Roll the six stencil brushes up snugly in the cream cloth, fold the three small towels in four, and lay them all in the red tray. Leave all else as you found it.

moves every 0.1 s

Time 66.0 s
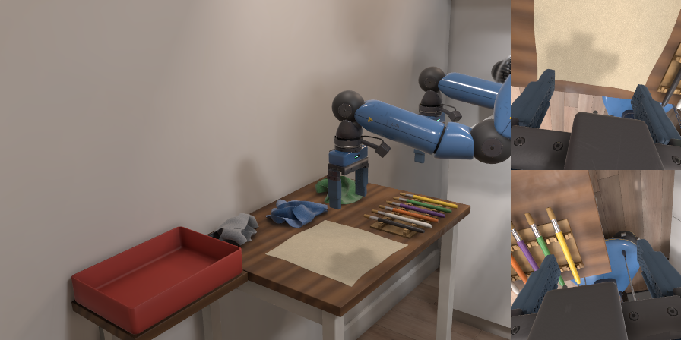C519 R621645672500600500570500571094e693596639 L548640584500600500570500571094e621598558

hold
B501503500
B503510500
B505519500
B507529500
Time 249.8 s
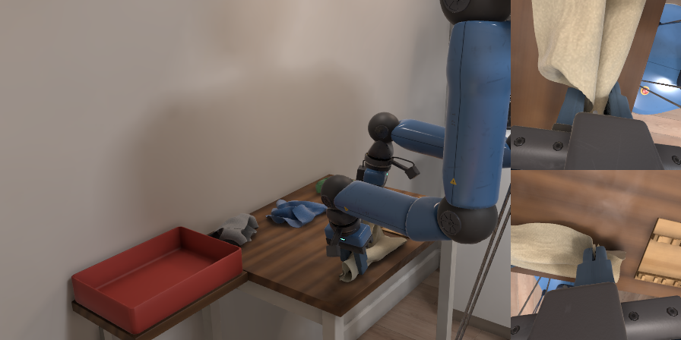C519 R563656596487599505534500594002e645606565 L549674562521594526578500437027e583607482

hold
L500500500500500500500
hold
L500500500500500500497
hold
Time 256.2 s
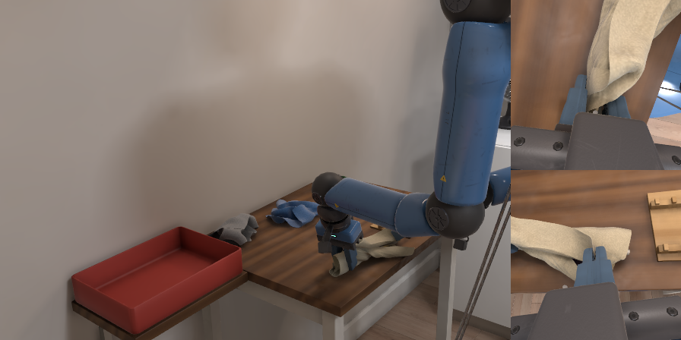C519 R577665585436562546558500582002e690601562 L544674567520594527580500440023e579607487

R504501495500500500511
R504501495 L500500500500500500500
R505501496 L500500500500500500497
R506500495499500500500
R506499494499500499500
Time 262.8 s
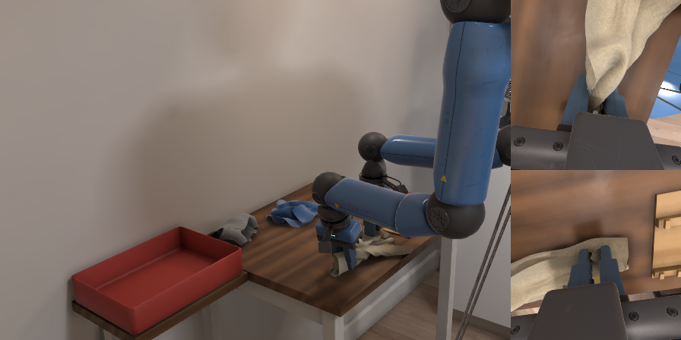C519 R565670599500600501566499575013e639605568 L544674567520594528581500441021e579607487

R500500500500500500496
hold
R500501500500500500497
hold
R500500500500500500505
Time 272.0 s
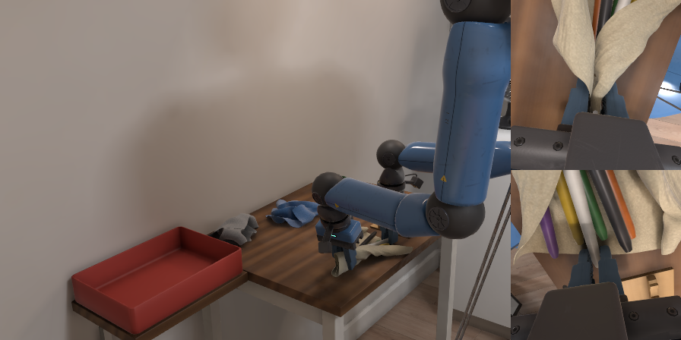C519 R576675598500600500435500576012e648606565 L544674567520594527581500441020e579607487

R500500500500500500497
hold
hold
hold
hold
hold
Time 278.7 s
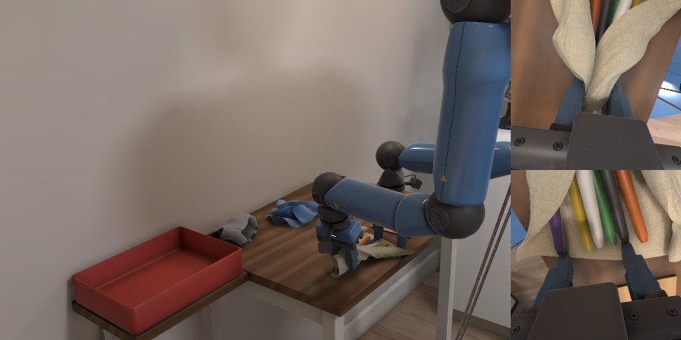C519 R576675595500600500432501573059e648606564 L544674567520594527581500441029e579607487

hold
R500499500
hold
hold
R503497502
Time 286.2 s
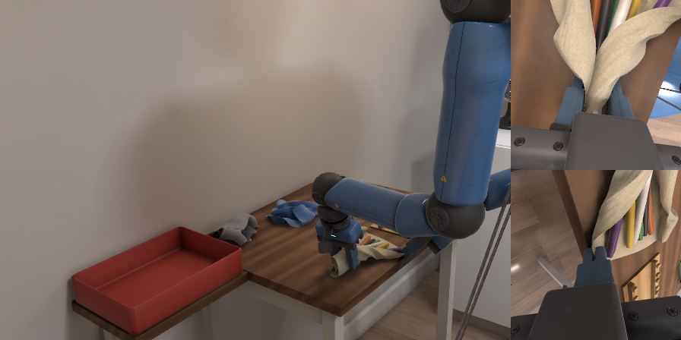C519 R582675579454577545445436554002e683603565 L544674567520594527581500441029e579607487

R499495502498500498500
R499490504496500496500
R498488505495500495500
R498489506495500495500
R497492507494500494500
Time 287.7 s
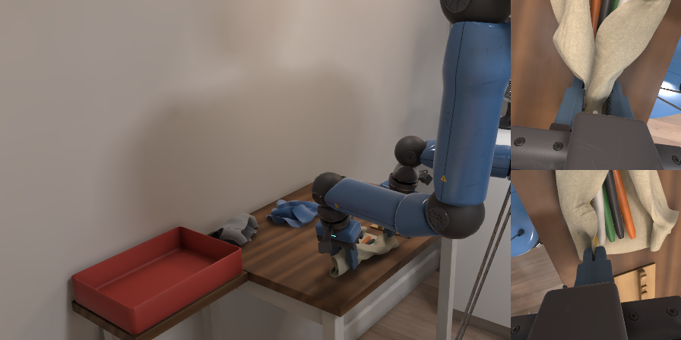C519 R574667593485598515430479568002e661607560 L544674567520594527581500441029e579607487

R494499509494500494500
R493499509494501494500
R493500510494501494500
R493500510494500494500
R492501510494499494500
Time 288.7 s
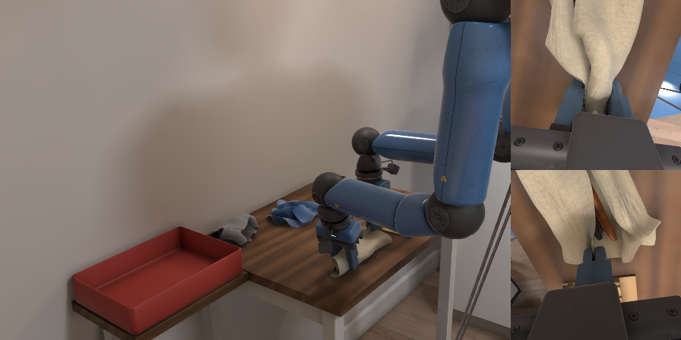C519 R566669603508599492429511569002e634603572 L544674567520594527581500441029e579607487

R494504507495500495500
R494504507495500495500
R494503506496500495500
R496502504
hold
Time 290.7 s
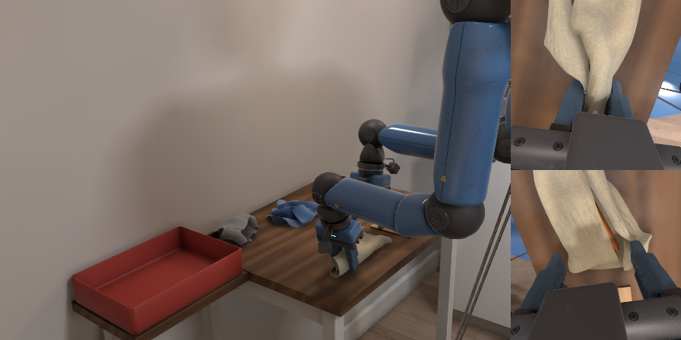C519 R562664599488597481426504567085e637604572 L544674567520594527581500441029e579607487

R499497484494498513500
R499498490496500508500
hold
hold
R500500500
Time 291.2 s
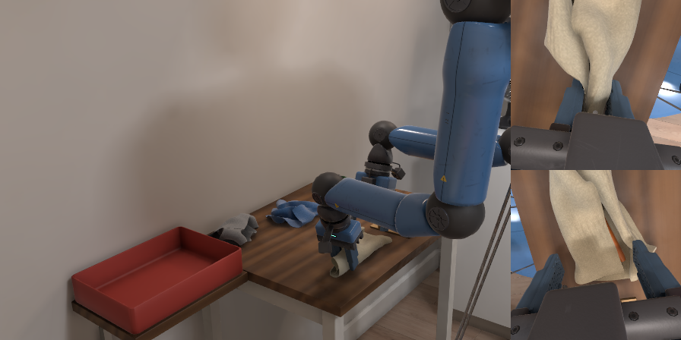C519 R562663596479595477425500567084e643605569 L544674567520594527581500441029e579607487

hold
R501499500500499500497
R500502499504498497500
R500505498508497494500
R500507498510497492500
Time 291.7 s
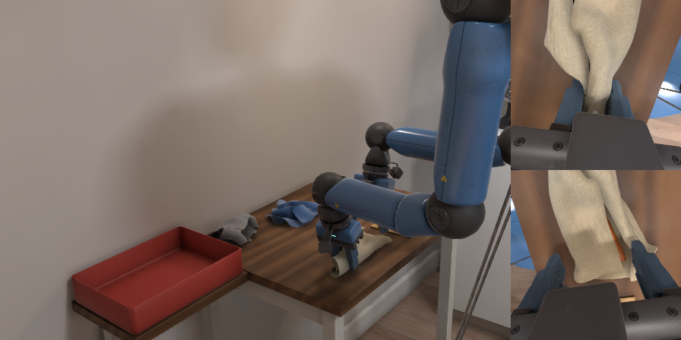C519 R562665595486598483423500564081e642605569 L544674567520594527581500441029e579607487

R500508498511496491500
R500508499511496491500
R500507500511496492500
R501508500508497494497
R501509499
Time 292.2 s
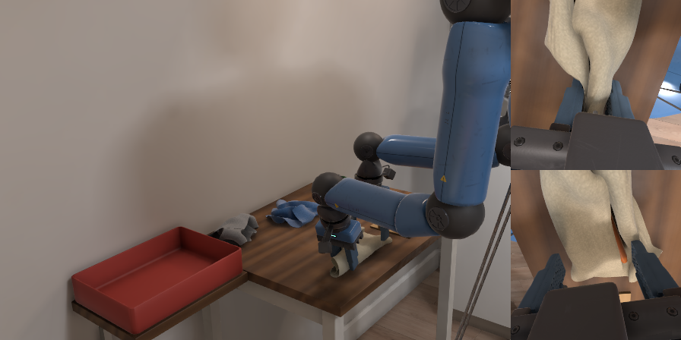C519 R562669595500600500419500559081e637604568 L544674567520594527581500441029e579607487

R500510500
R500510500
R500510500
R500511500
R500507500
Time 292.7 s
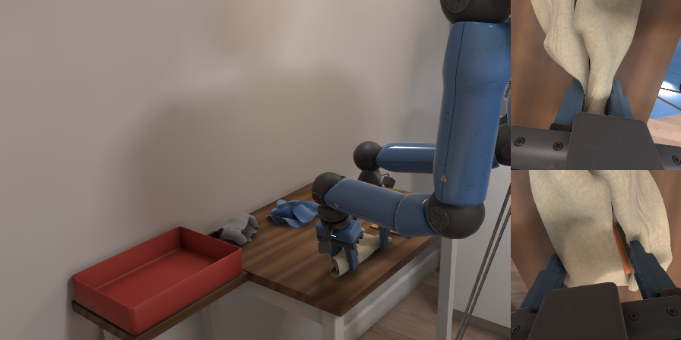C519 R562675595500600500419500559078e636604568 L544674567520594527581500441029e579607487

hold
hold
hold
R501500499500500500497
hold
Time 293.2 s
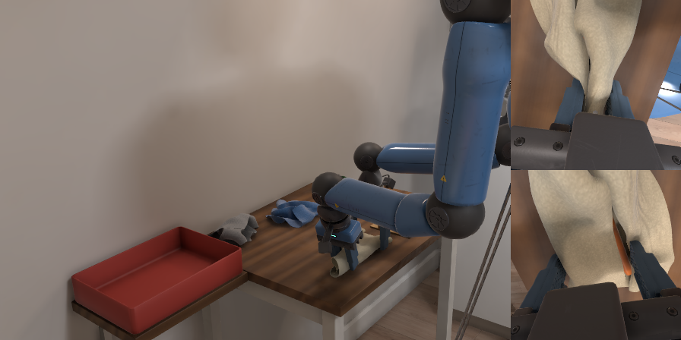C519 R562675595500600500419500559078e636604568 L544674567520594527581500441029e579607487

R501500499500501500500
R501500499
R501500499
R501500499500501500497
R502500498
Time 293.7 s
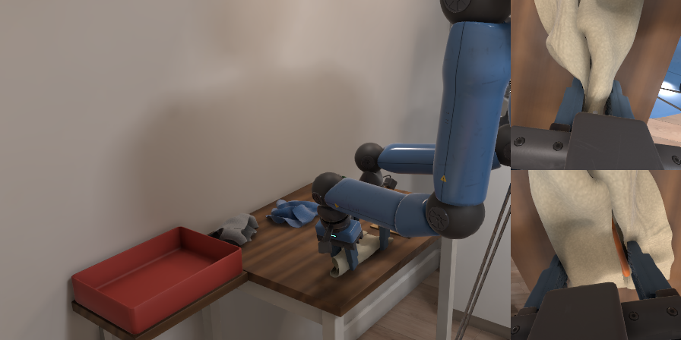C519 R562675595500600500420500560073e637604568 L544674567520594527581500441029e579607487

R502500498500501499497
hold
R501500499500500500497
hold
R501500499500501500497
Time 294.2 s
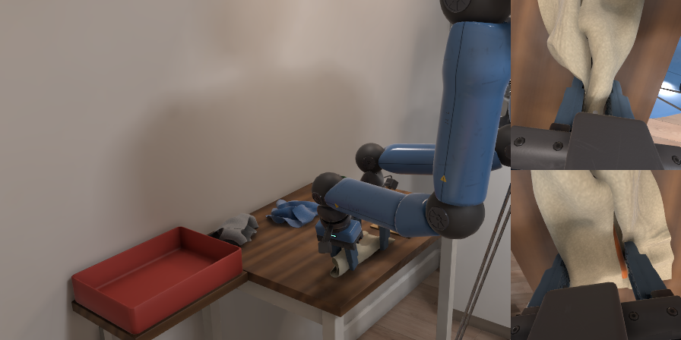C519 R563675594500600500421500561064e638604567 L544674567520594527581500441029e579607487

R501499499
R501500499500500500497
R501500499
R502500498499501500497
hold
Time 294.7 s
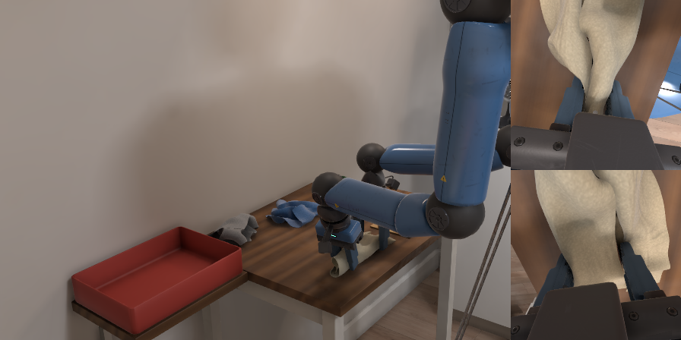C519 R564675593500600500421500562058e638605567 L544674567520594527581500441029e579607487

R501500499500501500497
R501500499
R501499499500501500497
R501499499
R501500499500500500497
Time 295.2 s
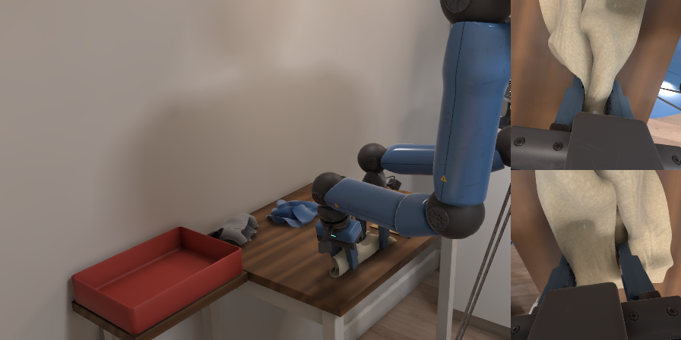C519 R564675593500600500422500563049e639605567 L544674567520594527581500441029e579607487

R501500499500500500500
R501500499500501500497
R501500499
R501499499500501500497
R501499499
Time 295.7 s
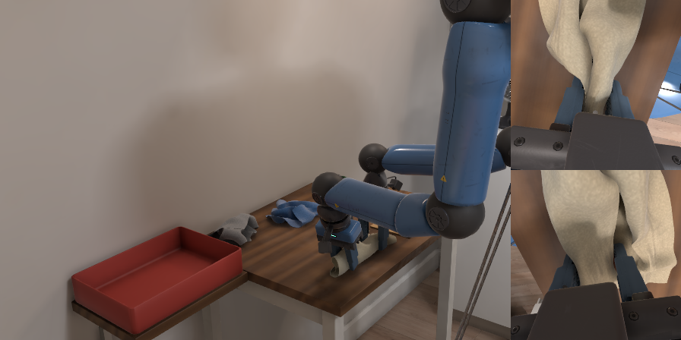C519 R565675592500600500423500564043e639605567 L544674567520594527581500441029e579607487

R502500499500500500497
R502500499
R501500499500501500497
R501500498
R501500498500501500497 L500500500500500500497
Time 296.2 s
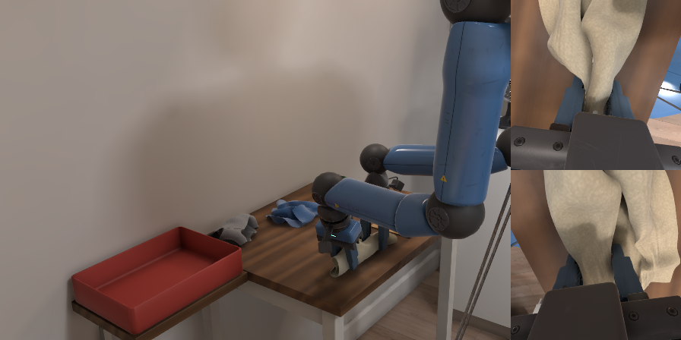C519 R565675592500600500424500565037e640605566 L544674567520594527581500441029e579607487

R501500499 L500500500500500500490
R501500499500500500497 L500500500500500500490
L501500500500500500504
R501500499500501500497
R501500499
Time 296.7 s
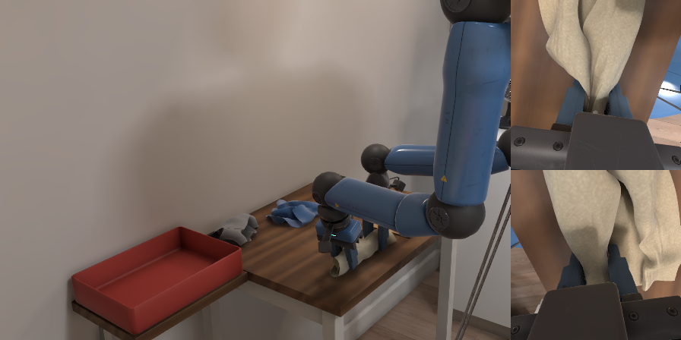C519 R566675591500600500425500566030e641605566 L544674567520594528580500441029e579607487

R501500499500500500497
hold
R500500500
hold
hold
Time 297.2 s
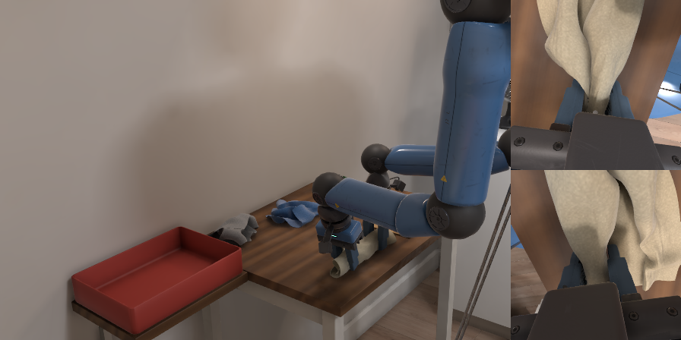C519 R566675591500600500425500566029e641605566 L544674567520594528580500441029e579607487

hold
hold
hold
hold
hold
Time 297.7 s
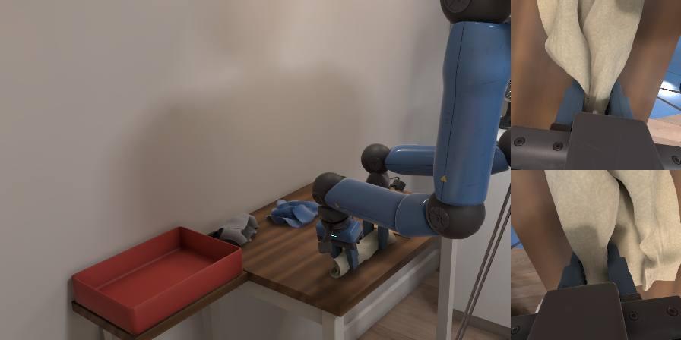C519 R566675591500600500425500566029e641605566 L544674567520594528580500441029e579607487

hold
L499500500500500500508
L499499501500500500517
L499498501
L499497501500500500518
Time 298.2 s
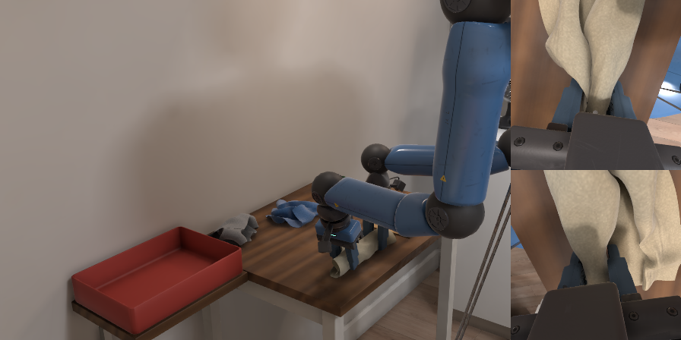C519 R566675591500600500425500566029e641605566 L544673567520594527580500441040e579607487

L498493499
L497488498
L497484497
L496482496500500500503
L496481496
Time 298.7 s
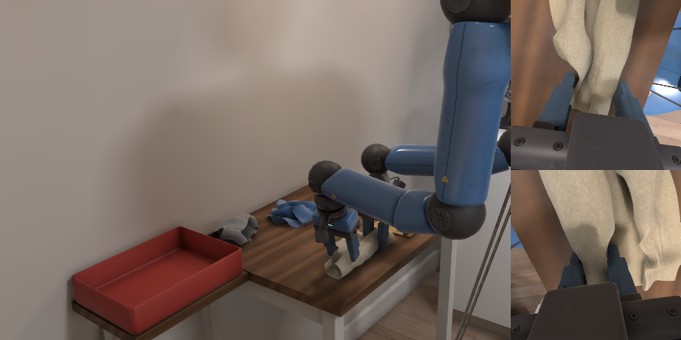C519 R566675591500600500424500566029e641605566 L542666566520594528580500441050e579607487

L497481498499501500505
L497483501496502503500
L496485503493504506505
L496486505491505507500
L496486507491504506500
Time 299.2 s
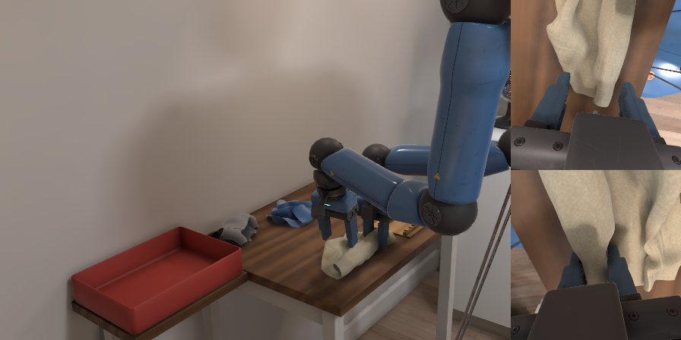C519 R566675591500600500424500566029e641605566 L540657567513598516577500436060e577607490

L497491505495502504500
hold
hold
hold
hold
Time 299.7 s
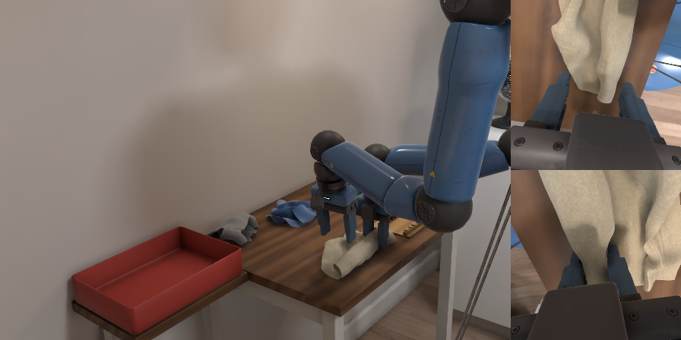C519 R566675591500600500424500566029e641605566 L539655567511598514576500435060e576606493

R502501499
R504501497
R505500496
R505500496
R505500496
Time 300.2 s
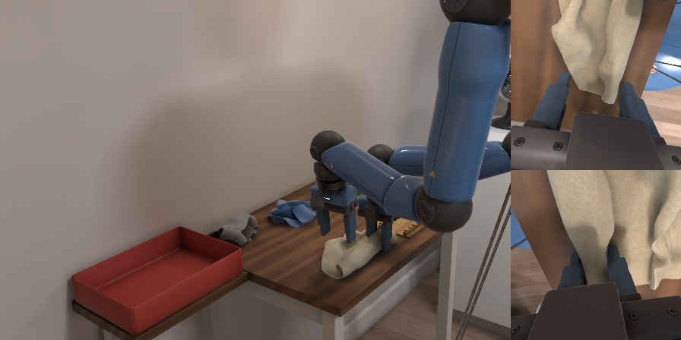C519 R568675589500600500425500566029e643606565 L539656568511598514576500435060e576606493

R505501496
R505501497500499500500
R505500497
R505500496
R505501496
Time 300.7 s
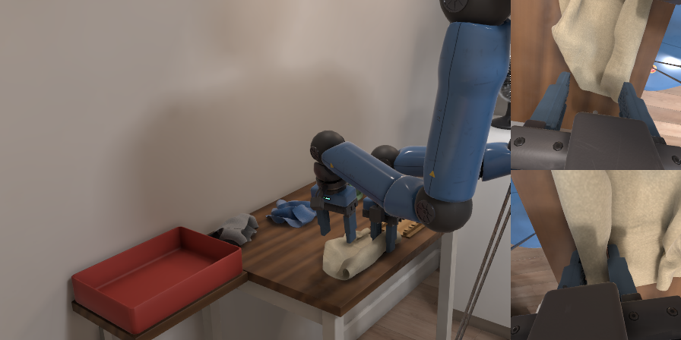C519 R570675587500600500424500565029e646606564 L539656568511598514576500435060e576606493

R505501496
R505500496
R505500496
R504501497
R505501497500499500500
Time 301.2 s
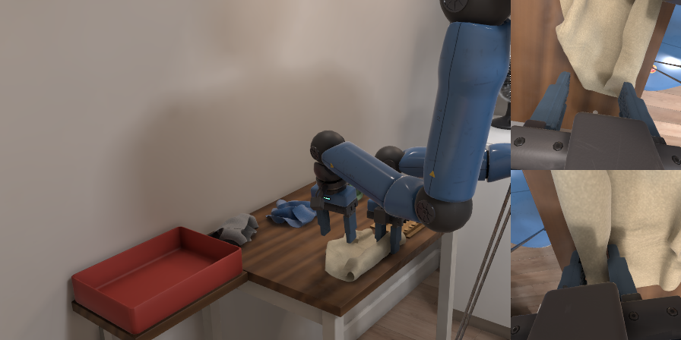C519 R573675586500600500424500565029e649606563 L539656568511598514576500435060e576606493

R505501496
hold
hold
R500500500
hold
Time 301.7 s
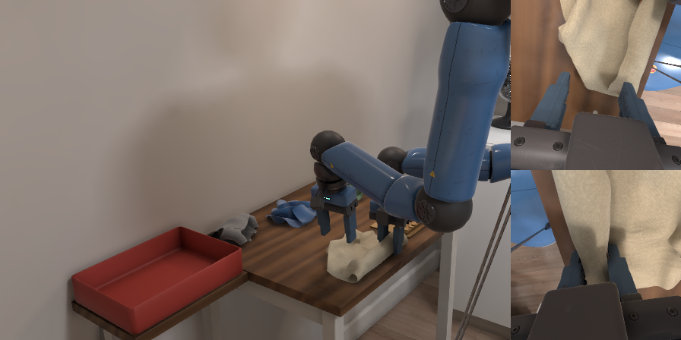C519 R574675585500600500423500564029e650607563 L539656568511598514576500435060e576606493

hold
hold
L499501502499493500500
L498502504498486499500
L497502505498483499500
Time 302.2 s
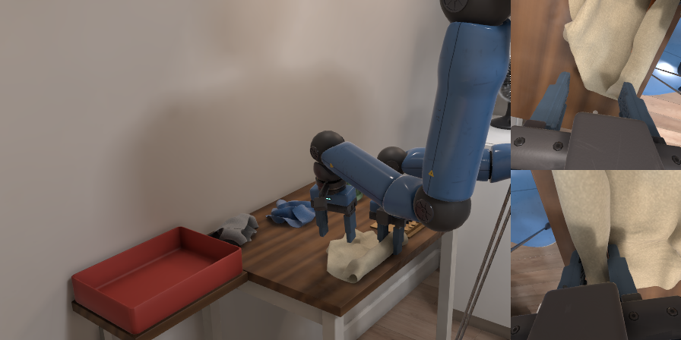C519 R574675585500600500423500564029e650607563 L539656569510599513584499446060e576606494

L497502505498483500503
L497502505498483500500
L497501505498483500500
L498501505498483500500
L498501505498483499500
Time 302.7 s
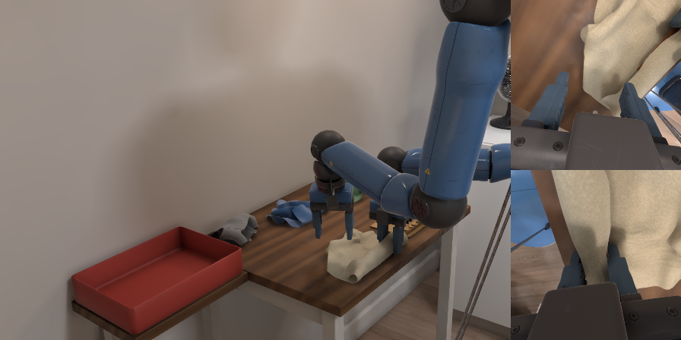C519 R574675585500600500423500564029e650607563 L537657571506599512597497476063e575606496

L497502505498483499500
L497502505498483500500
L497502505499483500500
L497501505499483500500
L497501505498483500500
